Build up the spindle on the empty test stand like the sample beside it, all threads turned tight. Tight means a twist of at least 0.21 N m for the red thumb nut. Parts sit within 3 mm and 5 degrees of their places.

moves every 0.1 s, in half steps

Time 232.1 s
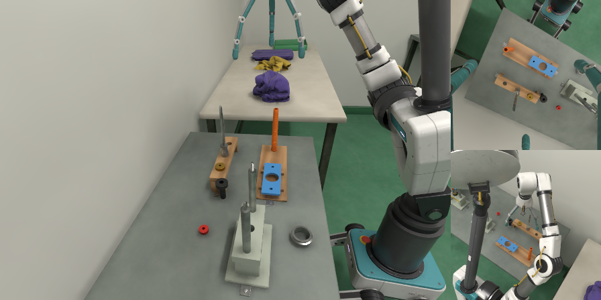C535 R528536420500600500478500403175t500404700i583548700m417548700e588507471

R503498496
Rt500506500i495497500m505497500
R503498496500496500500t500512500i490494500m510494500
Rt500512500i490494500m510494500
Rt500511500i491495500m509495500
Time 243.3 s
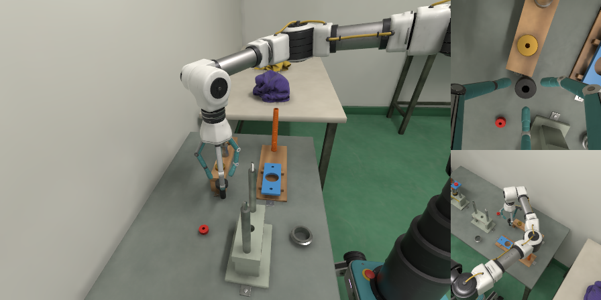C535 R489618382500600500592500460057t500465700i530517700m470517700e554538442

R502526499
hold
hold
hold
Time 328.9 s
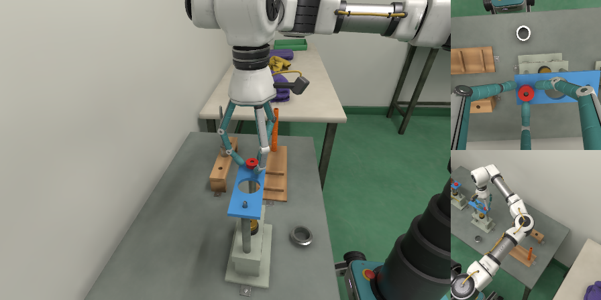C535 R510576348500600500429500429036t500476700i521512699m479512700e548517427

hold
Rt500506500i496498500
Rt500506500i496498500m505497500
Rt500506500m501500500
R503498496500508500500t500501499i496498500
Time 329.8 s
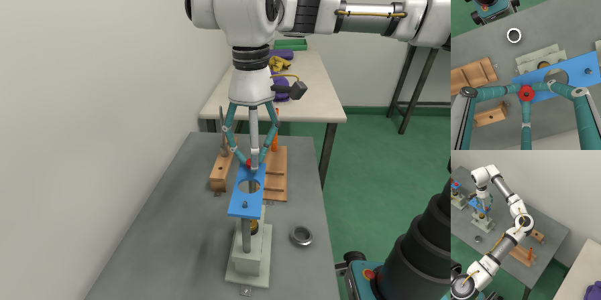C535 R510577348501600500409501459021t500484699i515508699m485510699e548517427

R503498496501640502500i476488490m524484489
R501498497501640502500
R501498497498642501500
R501498497500642500500
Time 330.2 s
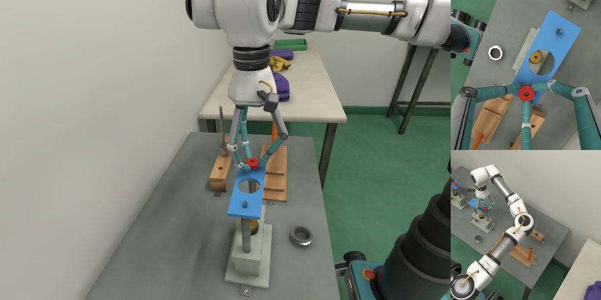C535 R510577348500600500406500534021t500484699i515508699m485510699e548515427

R502498499500642500500
R502498499500642500500m523483489
R502498499501642502500
R502498499500642500500i475489489
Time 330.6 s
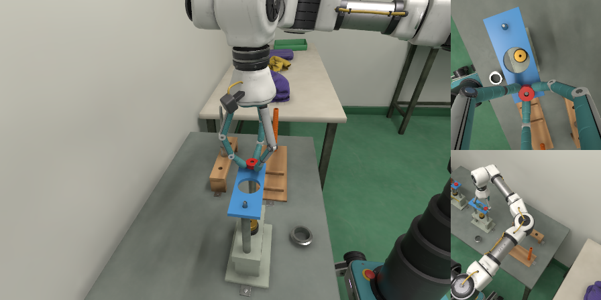C535 R510577348500600500457500590021t500484699i515508699m485509699e549515427

R502498499500642500500t500521493i473488489m524482489
R504498498500642500500t500524491i470486486m528480486
R504498498500642500500t500526490i467484485m531479484
R504498498500642500500t500528489i466483483m533478483
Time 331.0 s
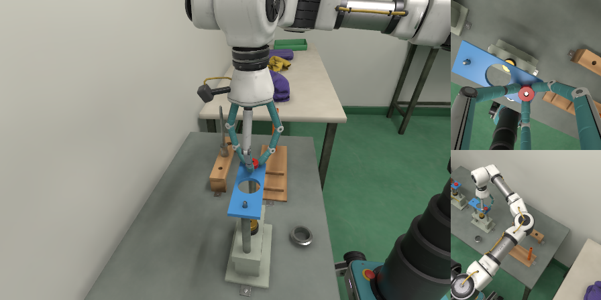C535 R509577348500600500534500594021t500484699i515509699m485509699e549514427

R504498500500642500500t500527489
R506498499500634500500
R505498497500598500500
hold
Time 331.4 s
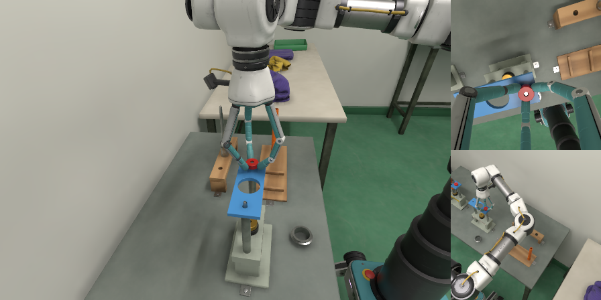C535 R509577348500600500587500548021t500484699i515508699m485508699e549513428

hold
hold
R505498497502502499500
hold
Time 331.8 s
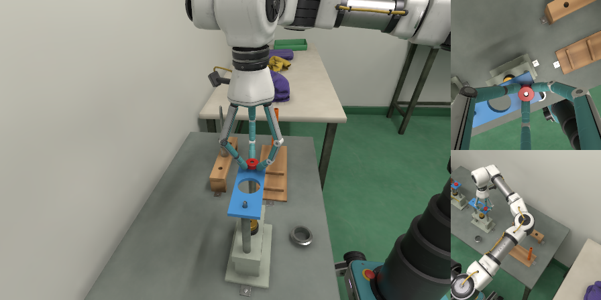C535 R509577348500600500592500539021t500484699i515508699m485508699e549513428

hold
R505498497500524500500
R505498497500550500500
R505498497500570500500e501494502
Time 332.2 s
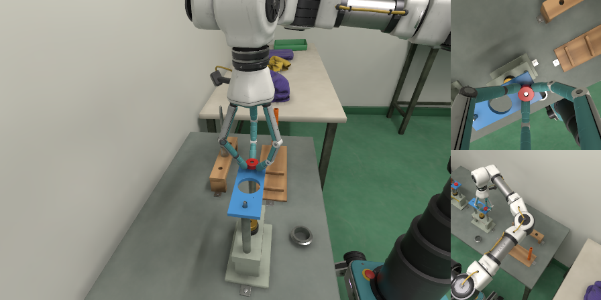C535 R509577348500600500596500529021t500484699i514508699m485508699e549513428

R505498497500578500500
R505498497500580500500
R504496495500576500500
R504496495500556500500
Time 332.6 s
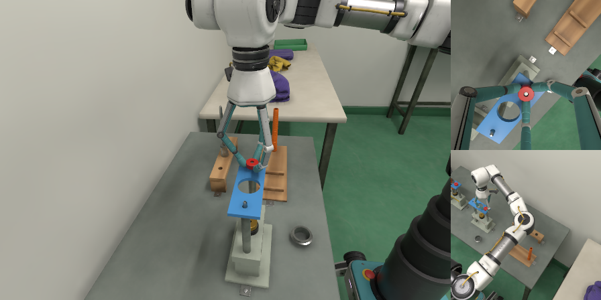C535 R509577348500600500599500487021t500484699i515508699m485509699e549511428

hold
R505498497500514500500
Rm531476483
Ri464486483m530475483
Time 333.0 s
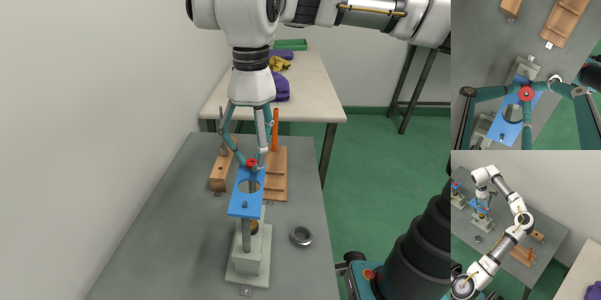C535 R509577348500600500596500473021t500484699i516507699m486510699e549511428

hold
R505498497500512500500
R505498497499532498500
R505498497499552498500
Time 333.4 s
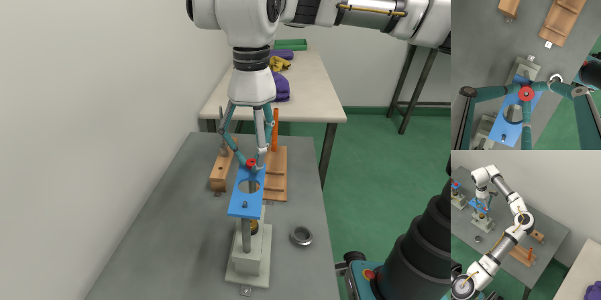C535 R509577348499600500594500467021t500484699i515507699m486509699e549511428

R505498497500564500500i464487484m530475484
R504498495502556499500
R505496497502538499500i463488483m529473483
hold
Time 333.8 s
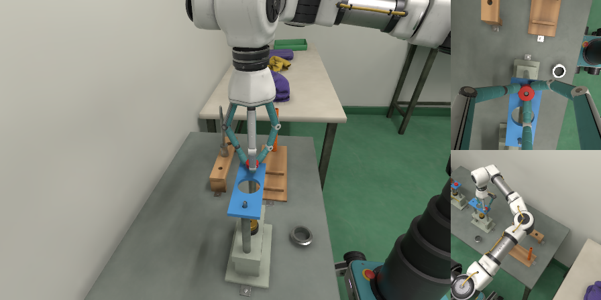C535 R509577348500600500581500441021t500484699i516506699m487510699e549510427

Ri462490483m528472483
R505498497
Ri461491483m527471483
Rt500521493i472490489m521478489
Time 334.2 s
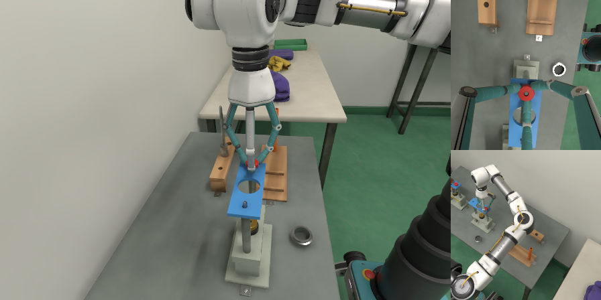C535 R509577348500600500579500439021t500484699i516506699m486510699e549510427

Rt500507498i490497497m507492497
Rt500499500i501500500m500501500
Rt500499500i501501500m499501500
R504498498500500500500t500499500i501502500m498501500
Rt500499500i501502500m498500500
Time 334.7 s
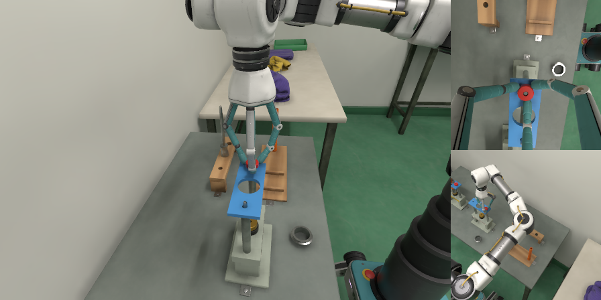C535 R509577348500600500579500438026t500481699i518506699m485512699e549510427

Rt500496500i503503500m495502500
Rt500495499i503504500m495501500
Rt500496500
Rm498499500
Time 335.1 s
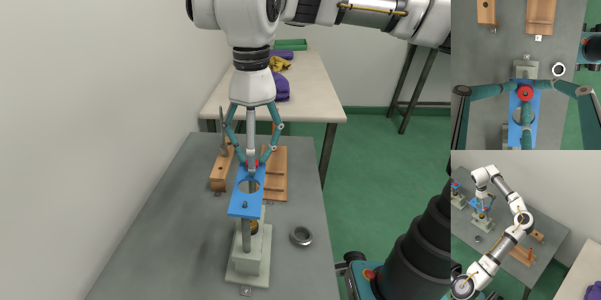C535 R510577348500600500579500438036t500475699i521511699m479513699e549510427

Ri500501500
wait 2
R503476496t500494500i505504500m495503500
R505454497t500489500i510507500m490506500
R521434493t500488500i511507500m489507500
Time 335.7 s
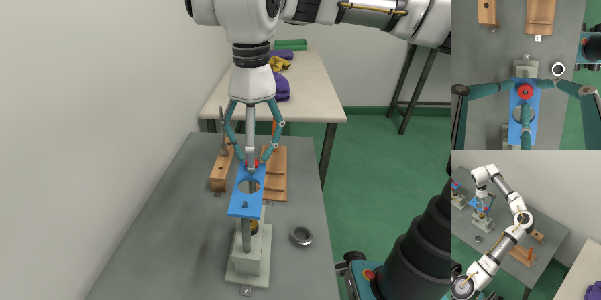C535 R510574348500600500579500438047t500469700i526515699m474515700e549509427

R545430490
R579454483
R606486478500502500500t500499500
R620530476m499500500
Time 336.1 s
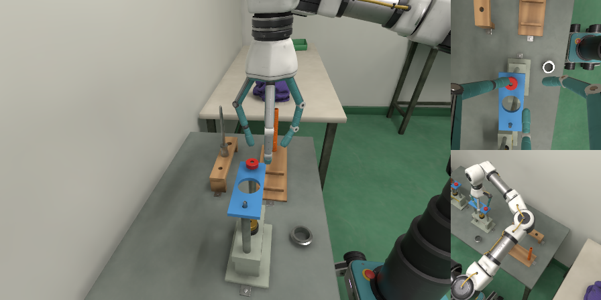C535 R519566346500600500579500438063t500462699i533519699m467519699e551504429

R619564476
R601596481
R579618483
R555634489
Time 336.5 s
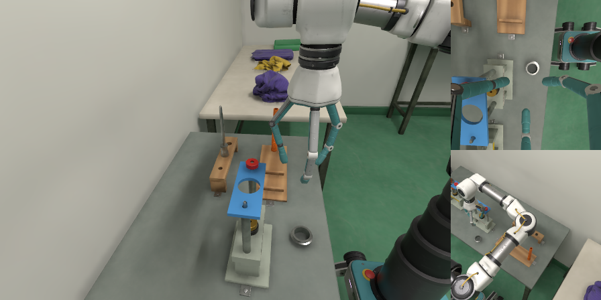C535 R536579343499600500578501438064t500462699i533519699m467519699e550510431

R538642491
R522646495499502498500
R512648496
R505646497500502500500e495574494
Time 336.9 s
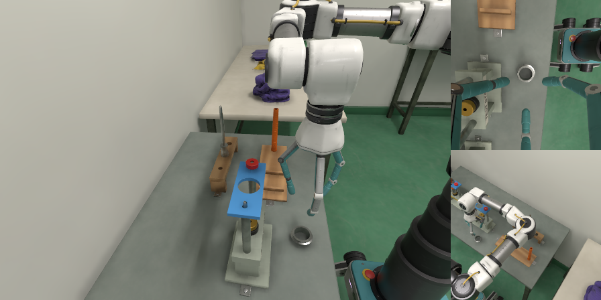C535 R541603343500600500578500437064t500462699i533519699m467519699e549522430

R503640496
R503616496
R504588498
R502552499
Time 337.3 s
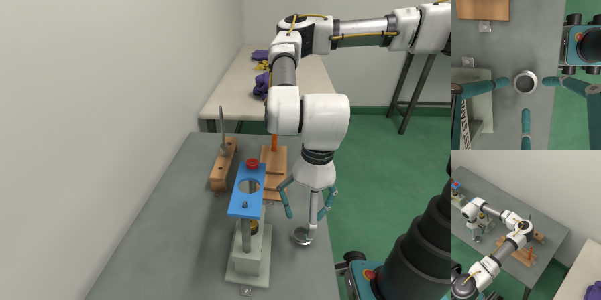C535 R541623342500600500577500437064t500462699i533519699m467519699e548532429

hold
hold
hold
hold
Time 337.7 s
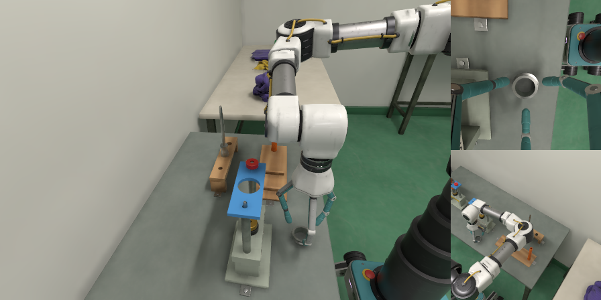C535 R541626342500600500577500437064t500462699i533519699m467519699e548534428

R501510497
R499522498
R499532498
R499534498
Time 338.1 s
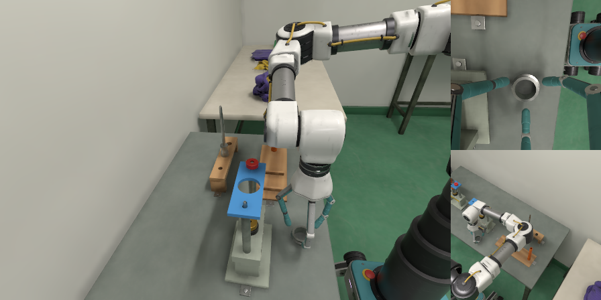C535 R540630342500600500577500437064t500462699i533519699m467519699e548536428

R501524497
hold
hold
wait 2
Rt500505500i496498500m504498500
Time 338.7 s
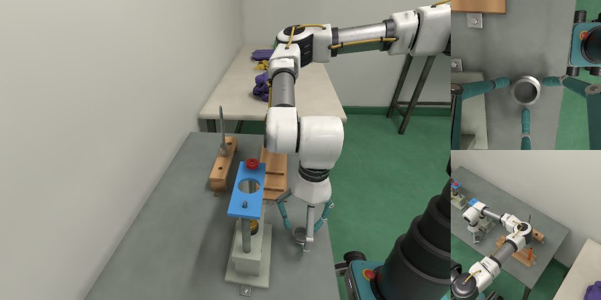C535 R540632342500600500577500437064t500462699i533519699m467519699e548538428

hold
Rt500505500m504498500
Rt500505500i496498500m504497500
Rt500505500i496498500m504497500
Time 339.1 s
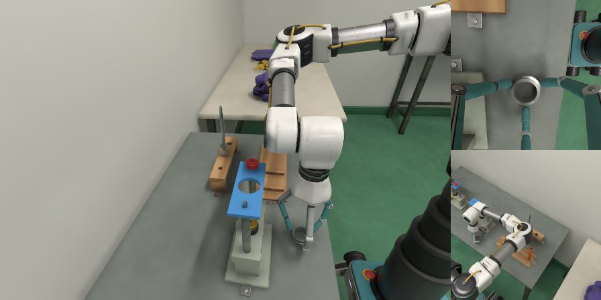C535 R540632342500600500577500437053t500468700i529517699m471517700e548538428

Rt500505500i497498500m504497500
Rt500505500i497498500m504498500
Rt500501500i497498500m505498500
Rt500503499m504498499
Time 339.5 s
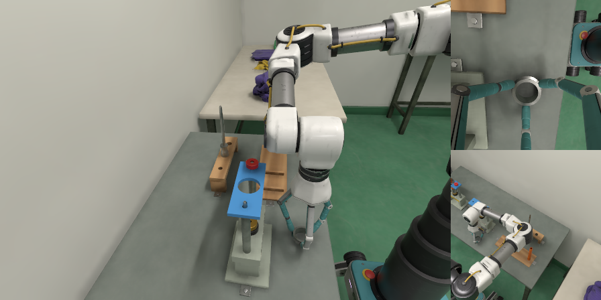C535 R540632342500600500577500437046t500472700i526516699m474515700e548538428

Rt500507498i491495498m509494497
Rt500512497i486492496m513491496
Ri486492496m513491496
R502488499
R502472499500498500500
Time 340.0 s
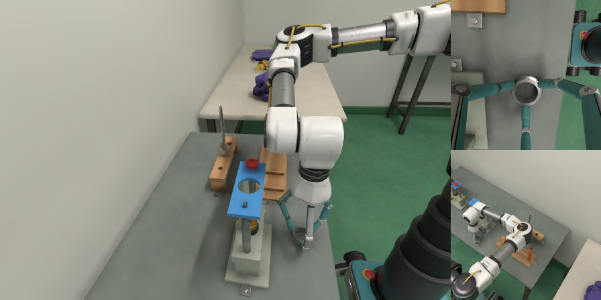C535 R540632342500600500577500437044t500473699i525515699m475514699e548538428

R501442497500494500500
R501410497500490500500
R501382497500484500500
R502366499500480500500
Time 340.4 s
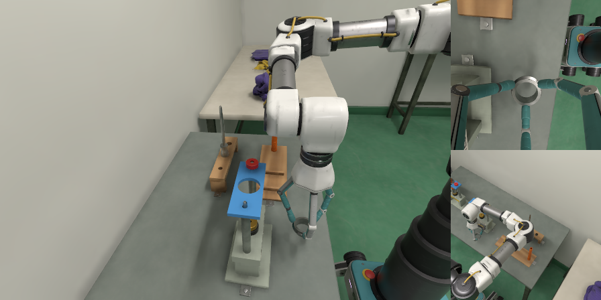C535 R540620342500600500580500440044t500473699i525515699m475514699e548531429

R499358498500478500500
R498356496500478500500
R491356496502478499500e506420499
R483358493502478499500
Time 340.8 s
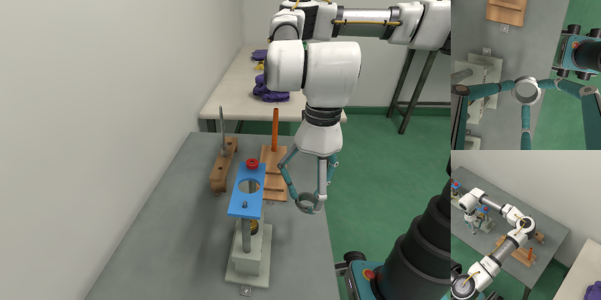C535 R540598342500600500587500450044t500473699i525515699m475514699e549519430

R467362488502478499500
R451368485500478500500
R432378482500478500500
R414392477500478500500
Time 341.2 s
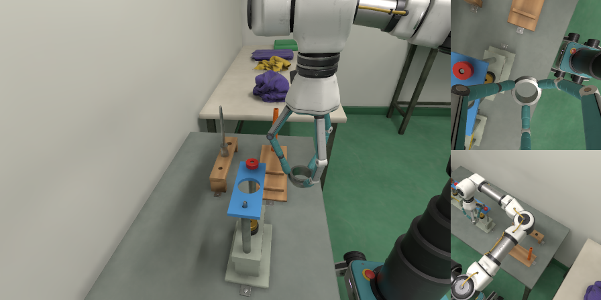C535 R532577341500600500592500462044t500473699i525515699m475514699e550508427

R398410474500480500500
R388428471501480502500
R392458471501480502500
R408496476501482502500
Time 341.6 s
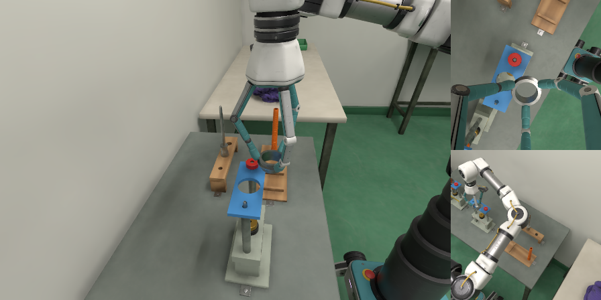C535 R515564337501600500596499472044t500473699i525515699m475514699e548504418

R434526482501486502500
R463544490499490503500
R484542495
R497528499
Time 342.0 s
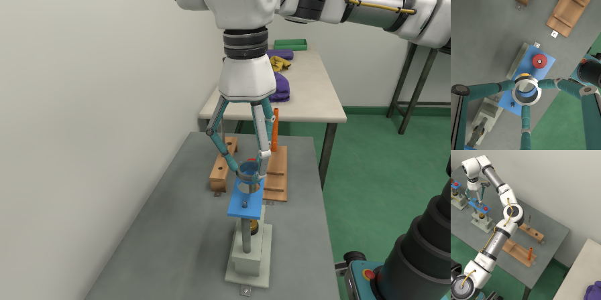C535 R507570335501600500598499479044t500473699i525515699m475514699e547507413

hold
hold
hold
hold
hold
